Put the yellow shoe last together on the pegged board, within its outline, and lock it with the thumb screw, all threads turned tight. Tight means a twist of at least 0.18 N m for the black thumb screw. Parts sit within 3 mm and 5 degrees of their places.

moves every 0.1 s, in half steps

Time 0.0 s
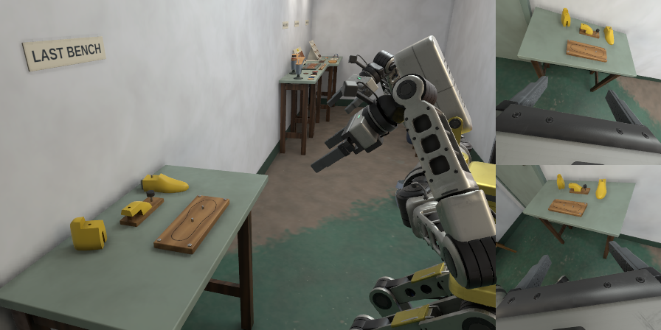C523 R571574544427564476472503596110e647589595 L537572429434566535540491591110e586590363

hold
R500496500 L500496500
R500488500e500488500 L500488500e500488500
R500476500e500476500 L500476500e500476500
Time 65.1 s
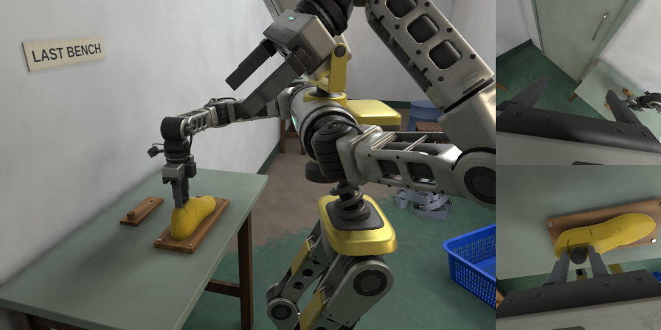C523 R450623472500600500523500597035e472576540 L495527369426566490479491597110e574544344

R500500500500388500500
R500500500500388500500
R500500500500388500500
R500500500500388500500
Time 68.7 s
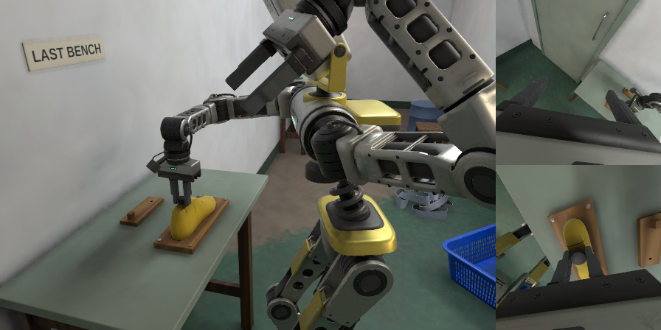C523 R450623472500600500407500537026e471573541 L495527369426566490479491597110e574544344

R500500500500614500500
R500500500500614500500
R501500498500612500500
R501500498500612500500
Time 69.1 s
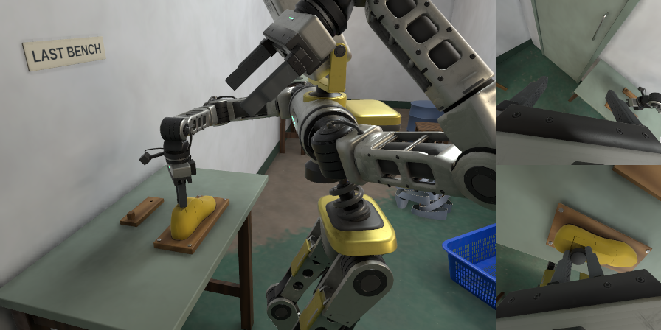C523 R449623472500600500465499594026e471574540 L495527369426566490479491597110e574544344

R500500500498612499500
R500500500498612499500
R500500500500612500500
R501500498500612500500
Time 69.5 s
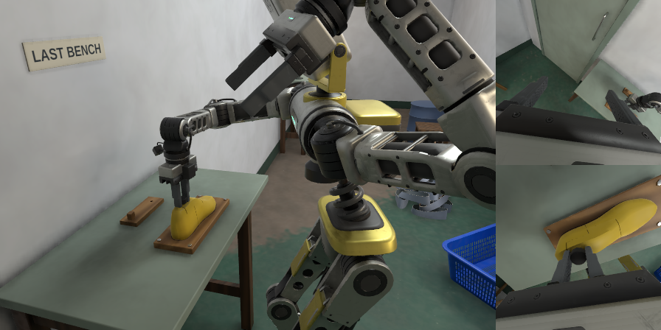C523 R449623472500600500553500585026e472577540 L495527369426566490479491597110e574544344

R501500498500614500500
R501500498500614500500
R501500498499612502500
R500500500499604502500
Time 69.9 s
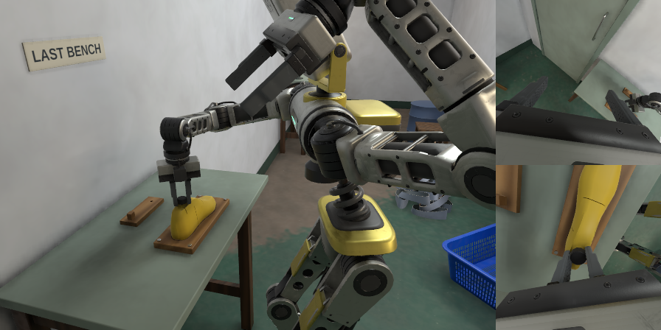C523 R450623472500600500598500519026e472579539 L495527369426566490479491597110e574544344

R500500500500566500500
R500500500500526500500
hold
hold
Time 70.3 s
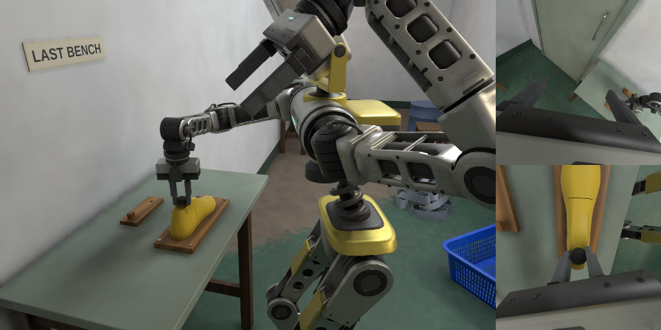C523 R450623472500600500600500499026e472581539 L495527369426566490479491597110e574544344

R500500500500454500510
R500500500500408500509
R500500500500390500500
R500500500500388500500
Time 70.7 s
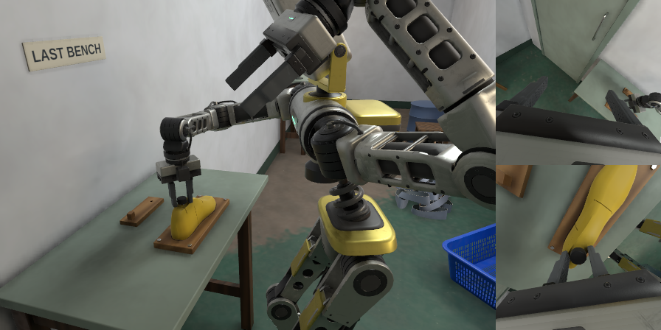C523 R450623472500600500582500558035e472579539 L495527369426566490479491597110e574544344

R500500500500388500500
R500500500500388500500
R500500500500388500500
R500500500500388500500
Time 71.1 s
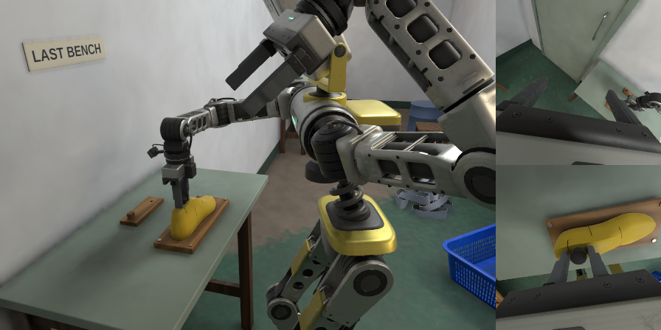C523 R450623472500600500513500599035e472576540 L495527369426566490479491597110e574544344

R500500500500388500500
R500500500500388500500
R500500500500388500500
R500500500500388500500
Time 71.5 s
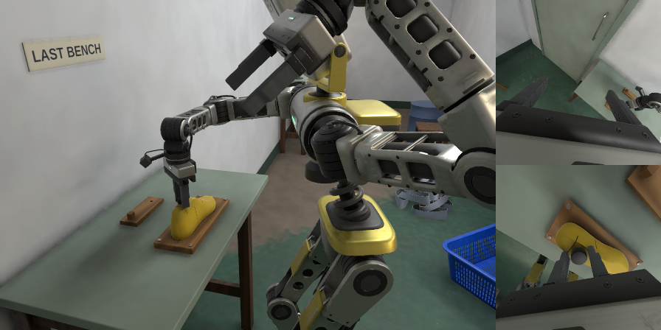C523 R450623472500600500437500577035e471574540 L495527369426566490479491597110e574544344

R500500500500388500500
R500500500500388500500
R500500500500388500500
R500500500501386498500
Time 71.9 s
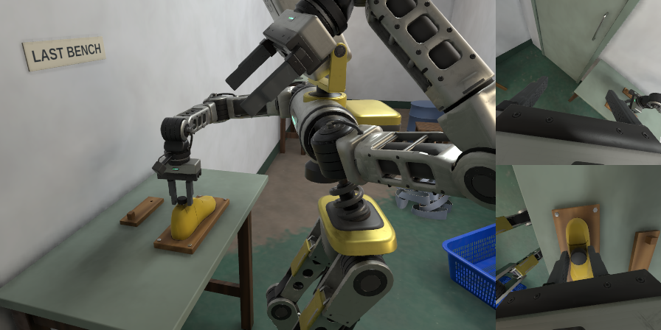C523 R450623472500600500400500506035e471572540 L495527369426566490479491597110e574544344

R500500500501386498500
R500500500500388500500
R500500500500388500500
R500500500500388500500
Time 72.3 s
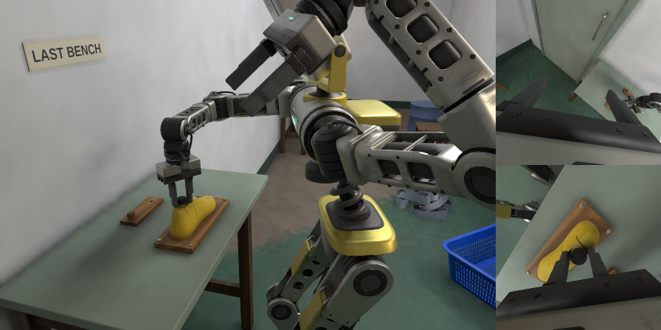C523 R450623472500600500428500431035e471570541 L495527369426566490479491597110e574544344

R500500500500388500500
R500500500500388500500
R500500500500388500500
R500500500500388500500
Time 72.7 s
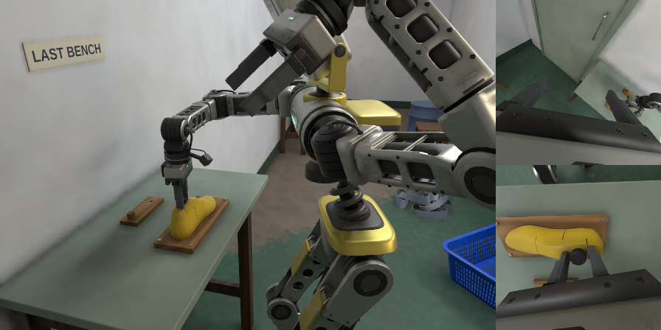C523 R450623472500600500501500400035e471569541 L495527369426566490479491597110e574544344

R500500500500388500500
R500500500500388500500
R500500500500388500500
R500500500502402501465
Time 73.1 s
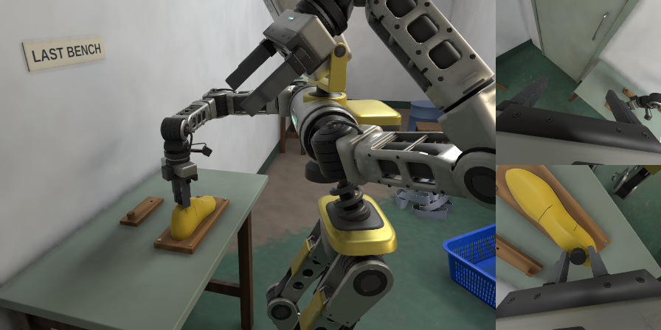C523 R450623472500600500573500432035e471568541 L495527369426566490479491597110e574544344

R500500500502478501500
R500500500500562500500
R500500500500604500500
R500500500500612500500
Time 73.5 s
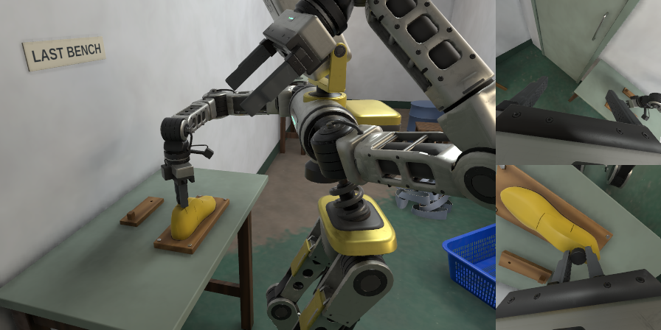C523 R450623472500600500539500408026e471568541 L495527369426566490479491597110e574544344

R500500500500612500500
R500500500500614500500
R501500498500614500500
R501500498500612500500
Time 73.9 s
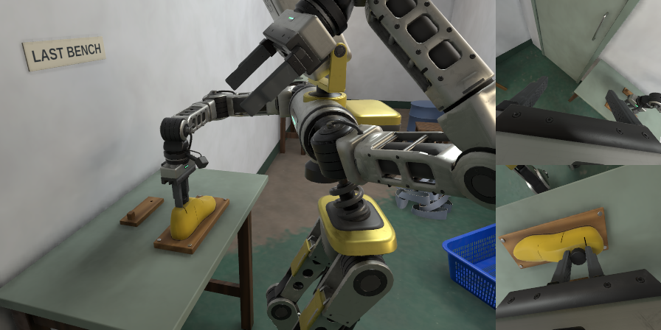C523 R450623472500600501459500409026e471569541 L495527369426566490479491597110e574544344

R501500498500612500500
R500500500500612500500
R500500500500612500500
R500500500500614500500
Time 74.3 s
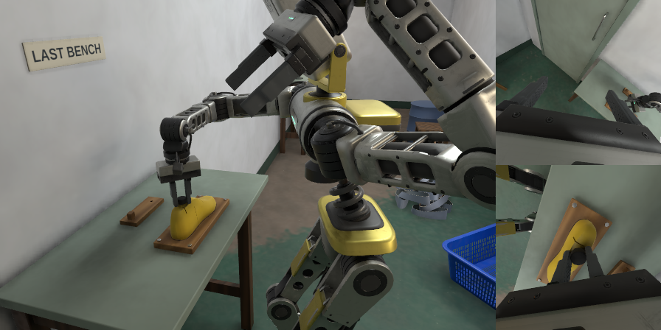C523 R449623472500600500409500458026e471571540 L495527369426566490479491597110e574544344

R502500501500614500500
R502500501500612500500
R502500501500612500500
R501500498500612500500
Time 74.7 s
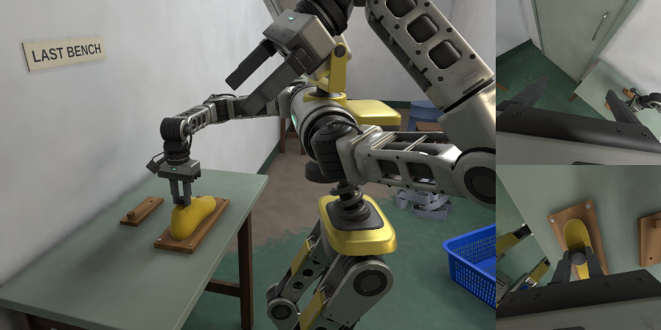C523 R449623472500600500412500547026e471573540 L495527369426566490479491597110e574544344

R501500498500612500500
R501500498500612500500
R501500498500614500500
R501502498499616502500
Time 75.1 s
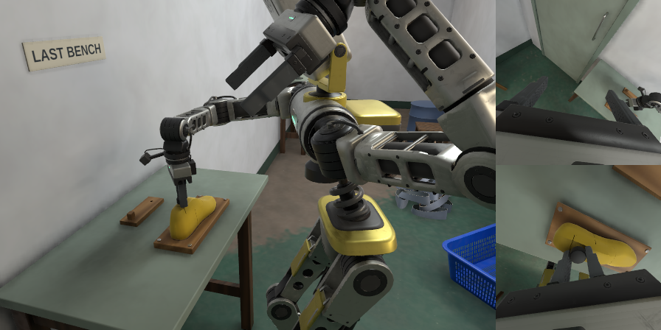C523 R450623472501600501475499597027e471574540 L495527369426566490479491597110e574544344

R499502496498614501500
R499502498499612502500
R501502498500612500500
R501502498500614500500
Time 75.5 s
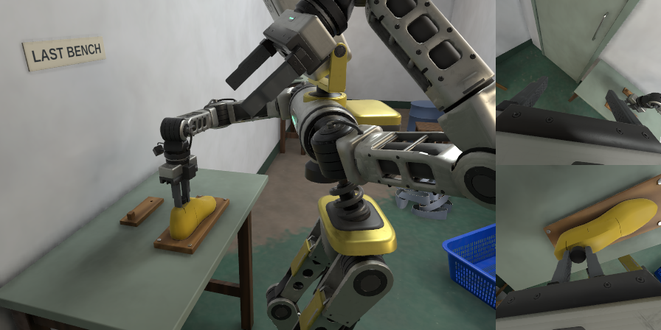C523 R450623472500600500554500584027e472577540 L495527369426566490479491597110e574544344

R500502500500614500500
R500502500500614500500
R499502502500612500500
R501502502500604500500
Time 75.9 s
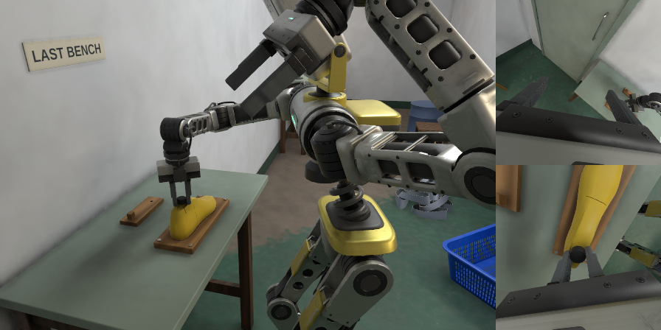C523 R449623471500600500598500519026e472580539 L495527369426566490479491597110e574544344

R501502502500568500500
hold
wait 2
R504502501
R504502501500498500500
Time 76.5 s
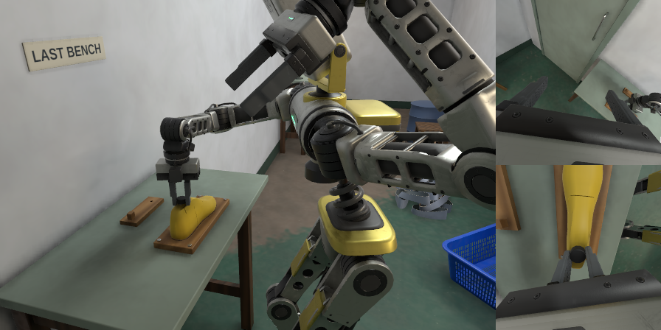C523 R449623471499600500600501499026e472581539 L495527369426566490479491597110e574544344

R504502499500496500500
R502502499500496500529
hold
hold
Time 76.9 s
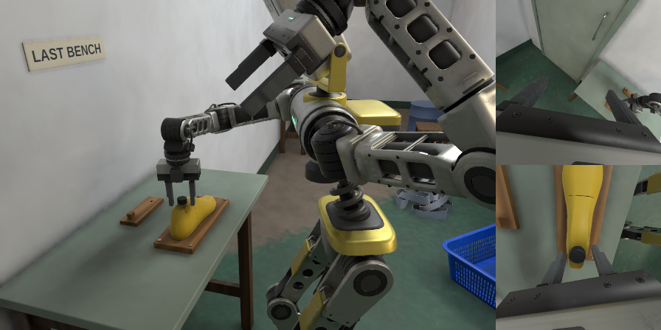C523 R450624471499600500600501501056e473581539 L495527369426566490479491597110e574544344

hold
R500498500500498500540
R500490500500496500540
R500478500500490500526
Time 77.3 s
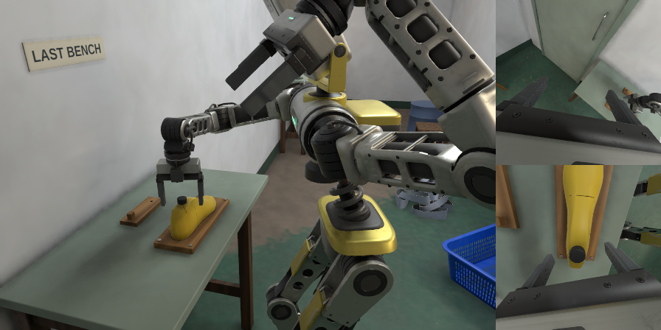C523 R450623471499600500600501503095e472580539 L495527369426566490479491597110e574544344

R500458500499482502500
R500442500498476506500e493462504
R500442500495474515500e496454520
R498452501493476523500e502462530
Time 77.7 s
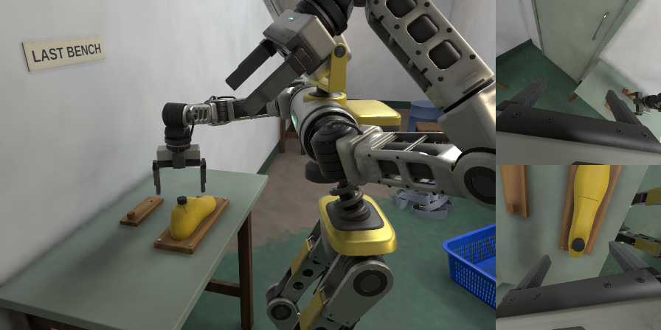C523 R450613471494600498598506519110e471573540 L495527369426566490479491597110e574544344

R498458499490478526500
R498460499489480528500
R498462499489480528500
R498464499490482526500
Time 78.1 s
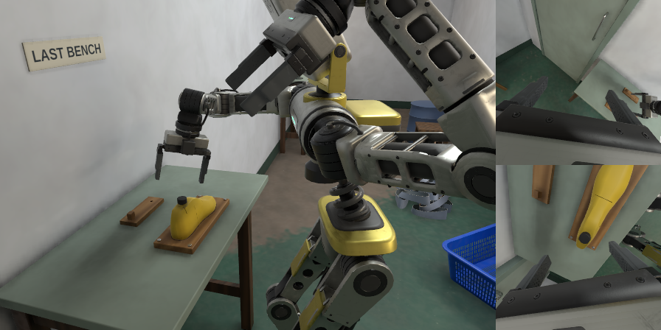C523 R449604471475596488590528532110e473569547 L495527369426566490479491597110e574544344

R498470499491484522500
R501476498492488519500
R500484500495492511500
R500492500498494506500
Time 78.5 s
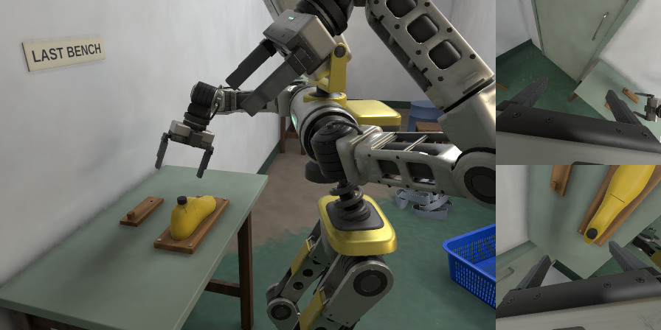C523 R449598471463591480582542539110e474568551 L495527369426566490479491597110e574544344

R498496499
R500498500499500502500
hold
hold
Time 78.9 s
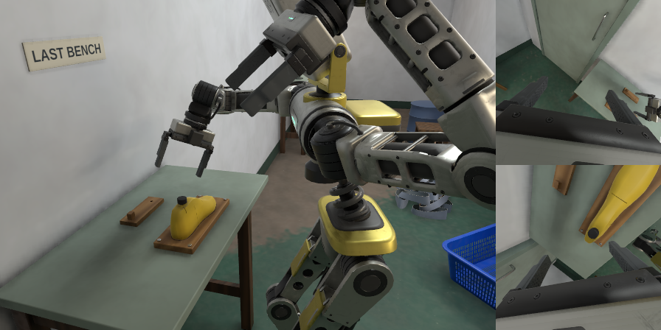C523 R449598471462590480581543539110e475568551 L495527369426566490479491597110e574544344

hold
hold
hold
hold
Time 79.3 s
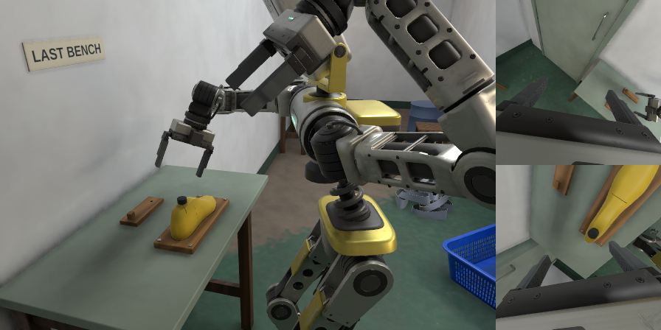C523 R449598471462590480581543539110e475568551 L495527369426566490479491597110e574544344

hold
hold
hold
hold
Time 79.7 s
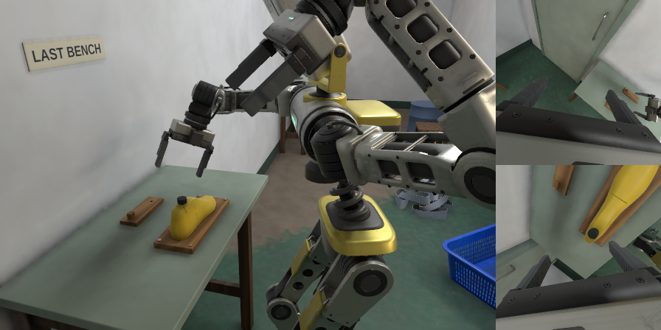C523 R449598471462590480581543539110e475568551 L495527369426566490479491597110e574544344

done
